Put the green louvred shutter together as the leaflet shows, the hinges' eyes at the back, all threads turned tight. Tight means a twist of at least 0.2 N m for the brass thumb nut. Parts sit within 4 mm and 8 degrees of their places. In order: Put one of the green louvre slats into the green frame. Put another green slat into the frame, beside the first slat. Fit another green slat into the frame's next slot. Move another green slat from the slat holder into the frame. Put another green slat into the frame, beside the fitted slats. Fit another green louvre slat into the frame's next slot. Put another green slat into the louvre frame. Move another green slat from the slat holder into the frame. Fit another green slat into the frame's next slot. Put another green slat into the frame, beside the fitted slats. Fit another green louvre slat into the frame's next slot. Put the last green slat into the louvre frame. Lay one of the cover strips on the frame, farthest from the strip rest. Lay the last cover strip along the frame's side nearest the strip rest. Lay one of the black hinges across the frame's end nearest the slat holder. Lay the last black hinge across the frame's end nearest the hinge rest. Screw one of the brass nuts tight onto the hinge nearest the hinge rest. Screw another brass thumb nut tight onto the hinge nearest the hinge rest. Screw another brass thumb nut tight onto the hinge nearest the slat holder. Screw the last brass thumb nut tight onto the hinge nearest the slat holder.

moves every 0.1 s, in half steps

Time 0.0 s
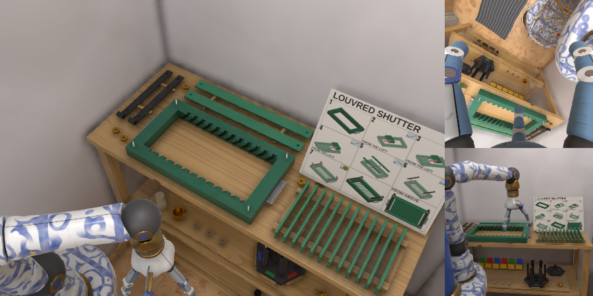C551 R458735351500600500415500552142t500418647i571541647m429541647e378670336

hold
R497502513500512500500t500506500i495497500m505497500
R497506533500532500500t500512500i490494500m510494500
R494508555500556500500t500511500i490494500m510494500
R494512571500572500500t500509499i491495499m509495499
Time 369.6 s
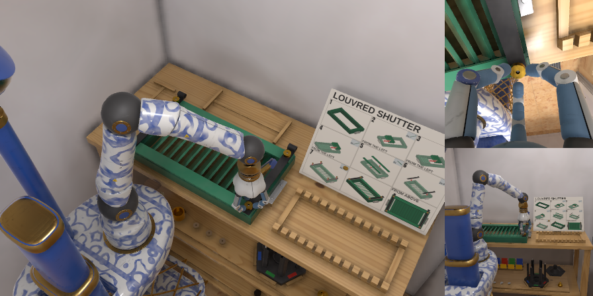C551 R512780425501600500529500404027t500478646i518510646m481510646e440680424

R500500500498378501500
R500500500498378501500i502501501
R500500500500378500500
R500500500500378500500
R500500500498378501500
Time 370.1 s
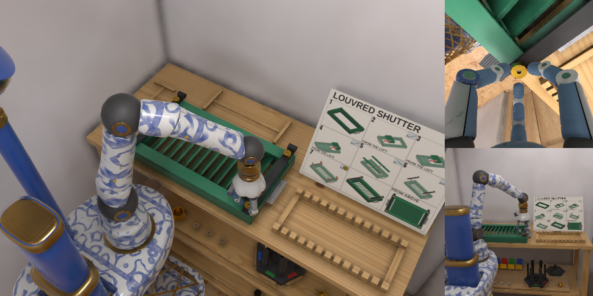C551 R512780425501600500599499484030t500477647i520511647m480511646e440680423

R500500500498378501500
R500500500498376501500m500501501
R500500500500376500500
R500500500500378500500
R500500500498378501500
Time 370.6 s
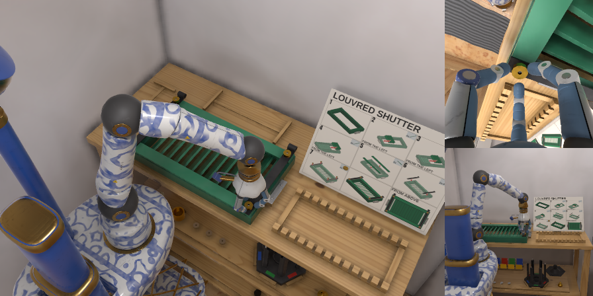C551 R512781425501600500566499575030t500477647i520511647m480512647e440680422

R500498500498378501500
R500498500500378500500
R500500500500378500500
R500500500500378500500
R500500500498378501500
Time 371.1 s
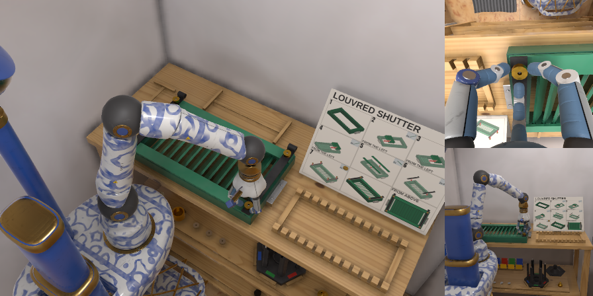C551 R512780425500600500461500592030t500477647i520511647m480512647e440680421

R500500500499378498500
R500508500499378498500
R500514500500386500500
R500510500500426500500
hold
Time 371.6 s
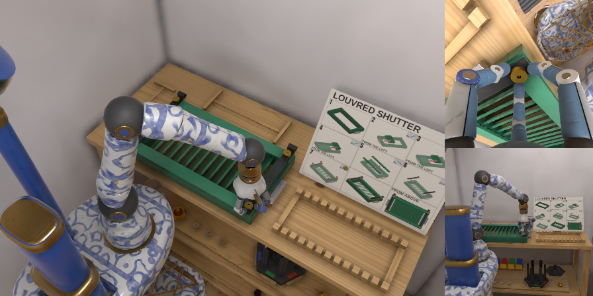C551 R512783425500600500402500517030t500477647i520511647m480512647e441680420

hold
R500500500
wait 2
R500502500
hold
R500502500
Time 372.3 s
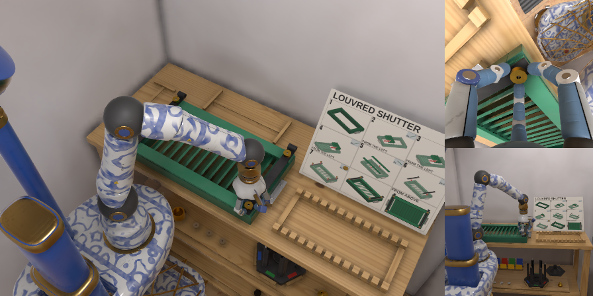C551 R512783425500600500402500518030t500477647i520511647m480512647e441680420

hold
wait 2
Rt500505500i496498500m505497500
hold
Rt500503499i496498498m505497498
Rt500508496i488493494m513492493
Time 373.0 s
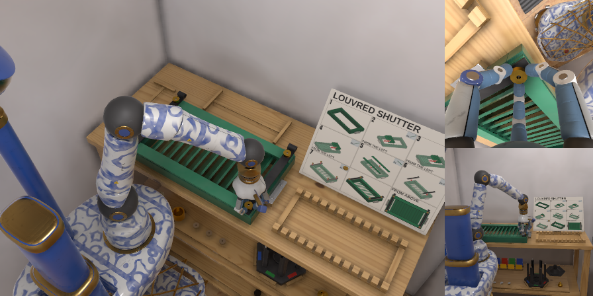C551 R512783425500600500402500518021t500481646i515509645m483510647e441680420

Rt500507496i491495495m511493493
Rt500508496i490494495m513492493
Rt500510495i487493493m515491491
Rt500514493i483490490m520488488
R499498498500526500500t500516492i480489488m523486486
R499498498500574500500t500518490i478487485m525485483
R501498497500608500500
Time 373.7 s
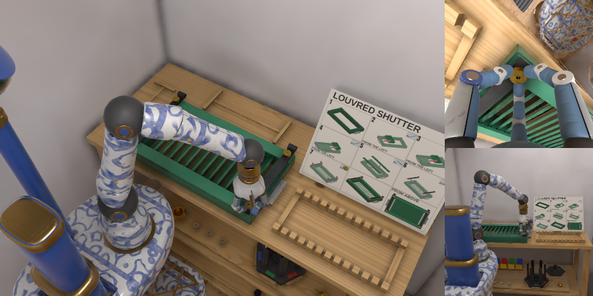C551 R512783425501600500408500540019t500482645i514508645m484510646e441680421

R502498499500622500500i479487486
R501498497500624500500t500517491
R501498497500624500500t500518491i478486485m525484483
R501498497500624500500
R501498497502624499500
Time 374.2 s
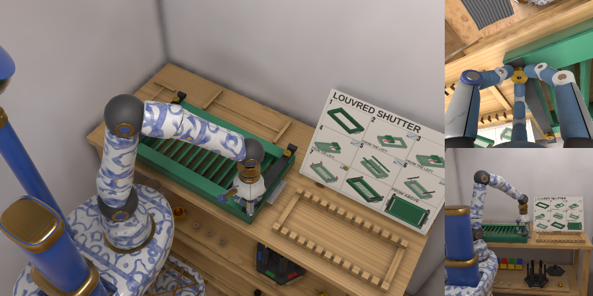C551 R512783425500600500495500600019t500483645i515509645m485510646e441680422

R499498498502624499500
R499498498500624500500t500516491i477487485m523484484
R499498498501624502500t500516492i478488486m522485485
R501498497502624499500
R501498497502624499500
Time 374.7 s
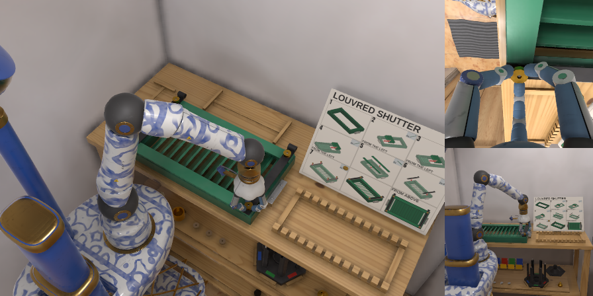C551 R512783425501600500593499538019t500483645i516508645m486509646e441680423

R499496498500624500500t500515492i478489486m520486486
R499498498500624500500i478490487m519487487
R499498498502624499500t500515492i478491487
R499496498502624499500m518487488
R501498497500624500500
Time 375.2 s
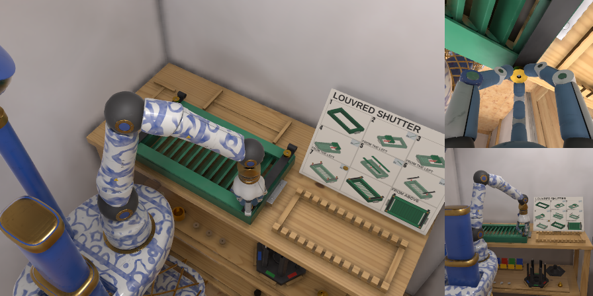C551 R512783425500600500574500433019t500482645i516508645m485509646e441680424

R501498497500624500500
R499496498502624499500
R499496498502624499500t500517491i478490486m520487487
R499498498500624500500e499500498
R501496497500624500500
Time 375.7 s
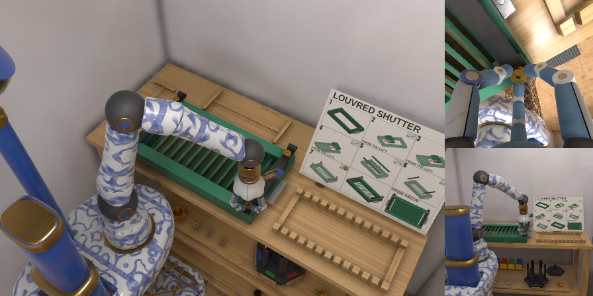C551 R512783425500600500472500404019t500482645i515507645m485508646e441680425

R501496497500624500500
R499496498500596500500t500519490i477490486m522487485
R499496498500548500500
hold
R501496497500502500500
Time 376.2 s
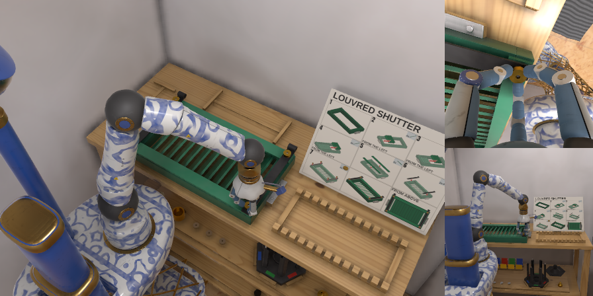C551 R512783425500600500426500433019t500482645i514508645m484508646e441680426

Rt500518491i479489487
Rt500509496i489494494m512493494
R500494500t500499500i501500500m501500500
R500490500499476498500m500501500
R500486500499432498500t500499500i501501500m500501500
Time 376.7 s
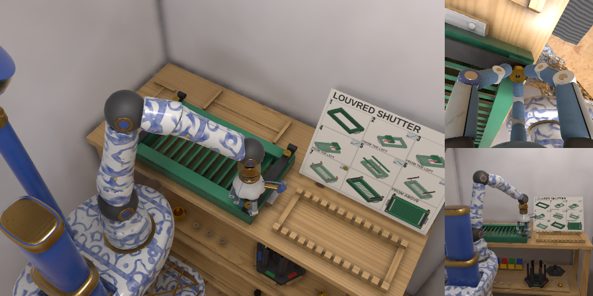C551 R512782425501600500435500424023t500480646i515509645m482509647e441680426

R500486500500400500500t500499500i501500500m500500499
R500494500498388501500
R500498500498388501500t500499500i503502501m497502500
R500500500500388500500t500498500i503502501
R500500500500388500500i503502501
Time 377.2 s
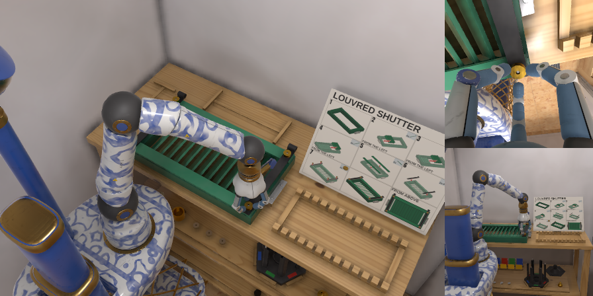C551 R512781425501600500530500405028t500478646i518510646m480511646e440680424

R500500500500386500500
R500500500498386501500t500499501i502501501
R500500500498388501500
R500500500500388500500
R500500500500388500500
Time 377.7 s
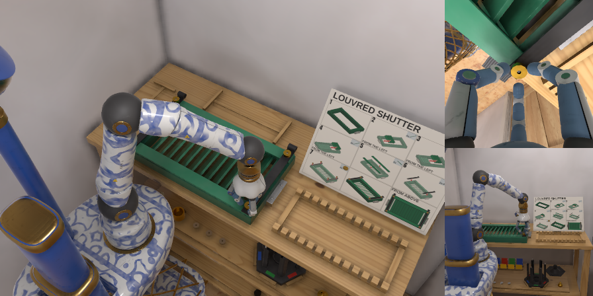C551 R512781425501600500597499477030t500476647i520511647m480511647e440680423

R500500500500388500500
R500500500498388501500
R500498500498388501500
R500498500498388501500
R500500500500388500500
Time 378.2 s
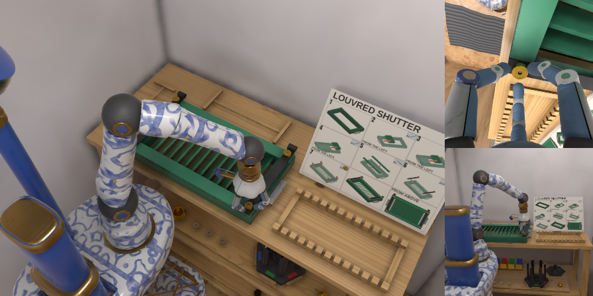C551 R512781425500600500570500571030t500476647i520511647m480511647e440680422

R500500500500388500500
R500500500500388500500
R500500500498388501500
R500500500498388501500
R500500500500388500500
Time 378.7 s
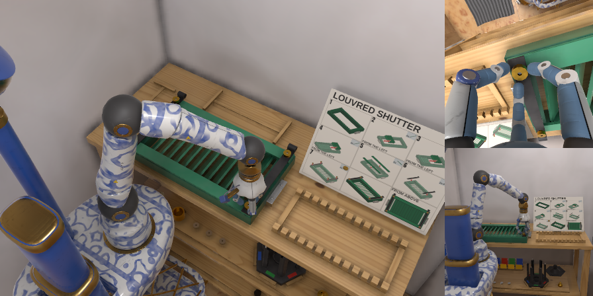C551 R512781425500600500475500597030t500476647i520511647m480511647e440680422

R500504500500388500500
R500512500499388498500
R500514500499412498500
R500508500500456500500
R500502500500488500500
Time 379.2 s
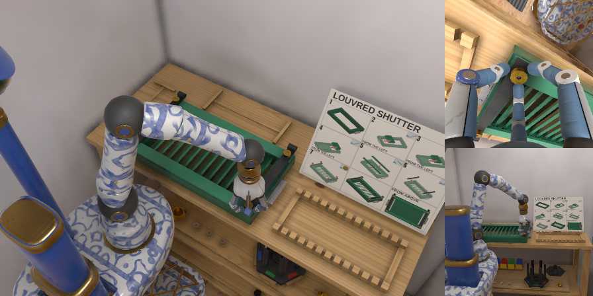C551 R512783425500600500418500557030t500476647i520511647m480511647e441680421

hold
hold
Rt500506500i496498500m504498500
R498500501
Rt500502500i498499500m502499500
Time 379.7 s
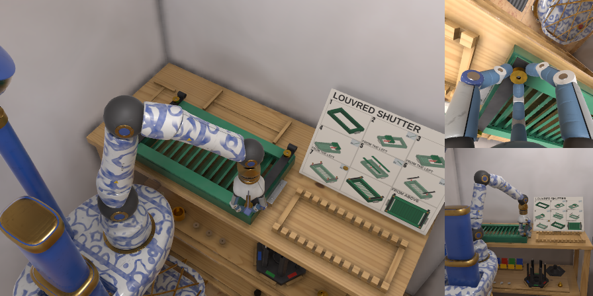C551 R512783425501600500418501557024t500481647i517510647m482510647e441680421

R498500501500508500500t500505497i493496496m507496496
R500500500500546500500i493496496
R500498500500588500500t500505498i495497498m506497498
R500498500500608500500t500507498i492496497m508495497
R500498500502612499500t500511496i487493494m513491494
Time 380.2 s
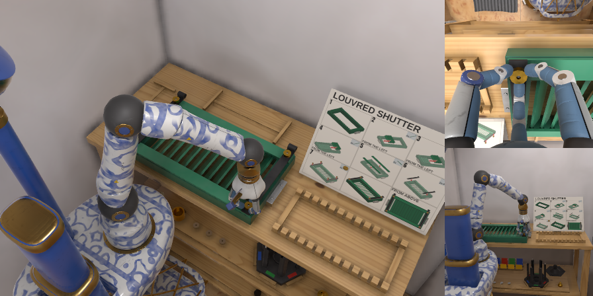C551 R512783426501600500468501595021t500482646i516509646m484510646e441680422

R499498498502614499500t500513494i483491491m516489491
R499498498501614502500
R499498498501614502500t500511495i485492492m514489492
R501498497500614500500t500509496i487492493m513490493
R499498498500614500500t500508496i488493494m511491494
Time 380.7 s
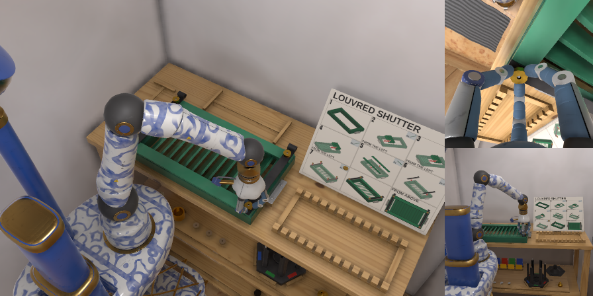C551 R512783426500600500565500576020t500483646i515509646m484510646e441680423

R499498498502614499500t500507496i489494494m510491494
R501498497502614499500t500506497i490495495m509491495
R499498498500614500500m508492495
R499498498500614500500t500508496i487493493m510491494
R498498496500614500500t500509496i486493493m510490494
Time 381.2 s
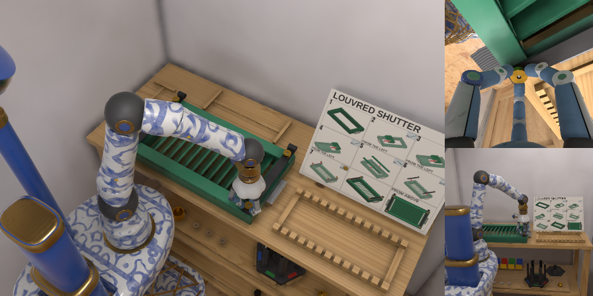C551 R512783426501600500598499482020t500483646i516509646m485510646e441680424

R498498496502614499500
R499498498502614499500
R498498496500614500500
R498498496501612502500
R497498499500612500500i486494493
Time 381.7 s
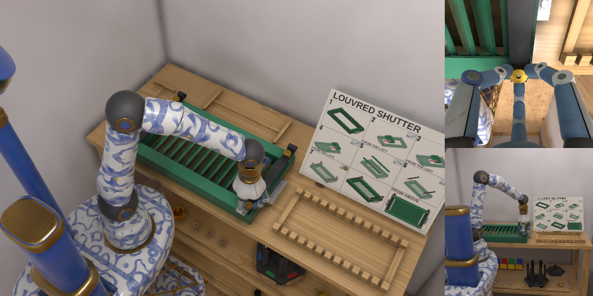C551 R512783426500600500535500406020t500482646i516508646m485509646e441680425

R497498499500614500500
R497498499500614500500
R497498499502606499500t500509496i487495494m508491495
R497498499500568500500
R499498498500526500500
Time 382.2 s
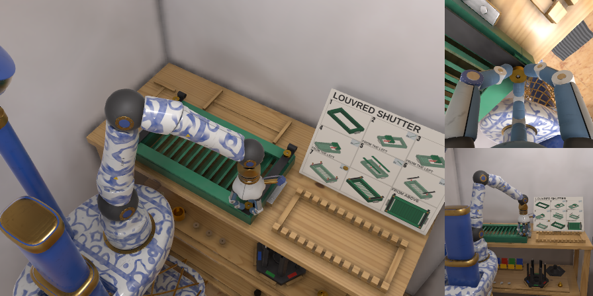C551 R512784425500600500455500411020t500481646i515508646m485509646e441680427

hold
Ri488496494
Rt500507497i491497496m506494496
R498494501t500503499i497499499m502498499
R498492501500492500500t500499500i501500500m499500500
R498488501500454500500t500499500i501500500m499501500
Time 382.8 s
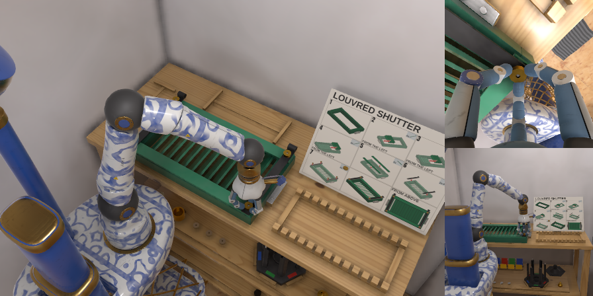C551 R512783425501600500457500410022t500480647i516509647m484509646e441680426

R500484500500412500500t500498500i501500500m498501500
R500488500498390501500t500498499i501501499
R500496500498386501500t500498500i502502500m498502500
R500500500500386500500i503502500m498502500
R500502500500386500500t500499500
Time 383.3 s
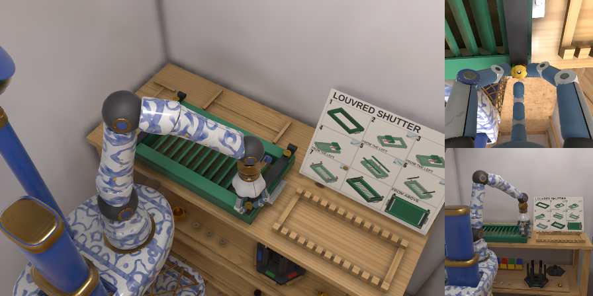C551 R512781426500600500546500411028t500477647i519511646m481511646e440680425

R500510500500386500500
R500518500500394500500
R500514500500432500500
R499504498500474500500
R500500500
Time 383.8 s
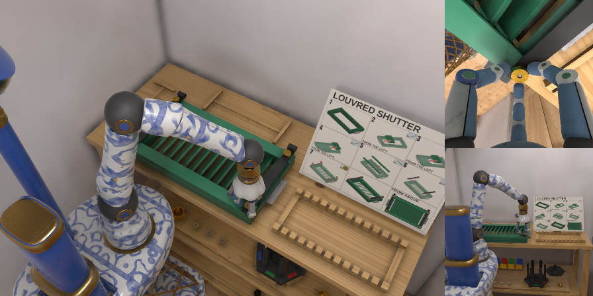C551 R512784425500600500593500464030t500477646i520511646m480511646e441680424

hold
Rt500502500i498499500m502499500
R502498504t500505500i496498500m504498500
R503498505i496498500
R502500504t500505500i496498500m504498500
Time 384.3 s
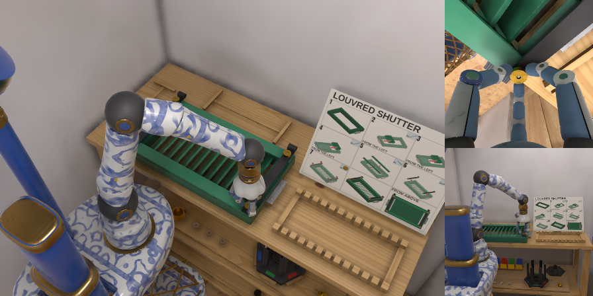C551 R512783426500600500593500464023t500481647i517510647m483510647e441680425

R501500502500504500500t500505500i496498500m500499500
R502500499500524500500t500503499i496498498m505497498
R504500498500546500500t500511494i486492492m515491492
R504500498500558500500t500518490i477487485m524486485
R502500499500560500500t500515492i482491489m518488489
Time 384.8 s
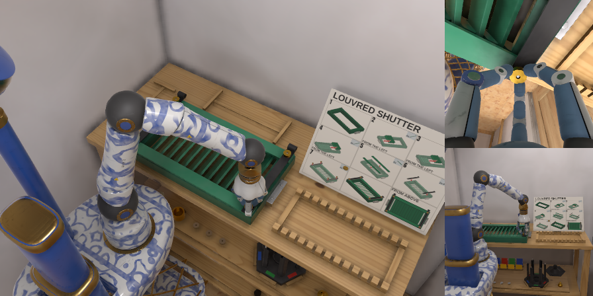C551 R512784426500600500576500436019t500482646i515507646m486510646e442680425

R502500499500560500500t500517491i480491488m518487488
R502498499500560500500t500519490i477489486m520485486
R500498500500562500500t500521488i475488484m522483484
R500498500499560498500
R500498500499548498500m521482484
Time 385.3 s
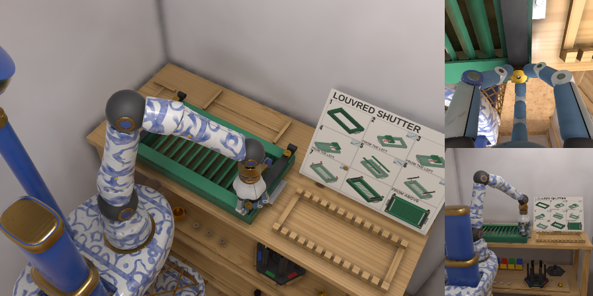C551 R512784426500600500533500405018t500483646i515507646m487511646e441681426

R502498499500536500500t500520489i475489484
R502498499502532499500
R500498500500532500500m520480484
R500498500500532500500
R502498499500532500500
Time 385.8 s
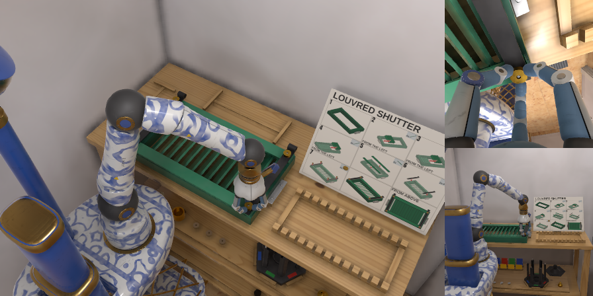C551 R512784426500600500504500400018t500483646i516506646m487511646e441681427

R500498500500532500500i474491484m519479484
R500498500500532500500
R500498500500532500500i473492484m518478484
R500498500500532500500
R500498500500532500500m517477484
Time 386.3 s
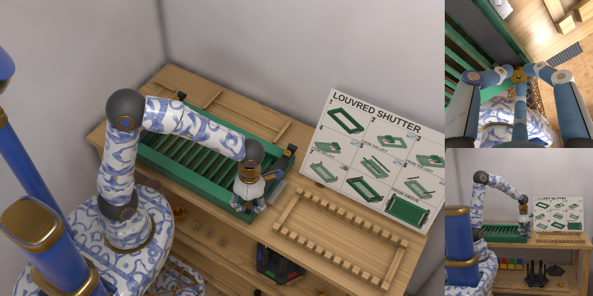C551 R512784426500600500476500403019t500482646i516506646m487511646e441681427

R500498500500532500500
R500498500500532500500
R500498500500532500500m516475484
R500498500500532500500i472494483
R500498500500532500500e498498492
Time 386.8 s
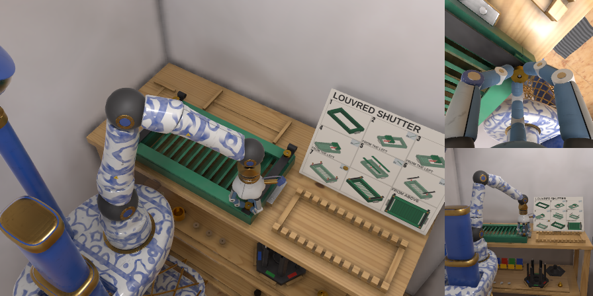C551 R512784426500600500451500413018t500483646i518506646m484503645e441681428

R501498497499520498500t501520489i470495483m518483486
Rt501520489m520487487
R501498497500504500500t501520489i469494482
hold
R500498496500502500500
Rt501515492i477492487m516490490
Rt500505498i491499497m506496497
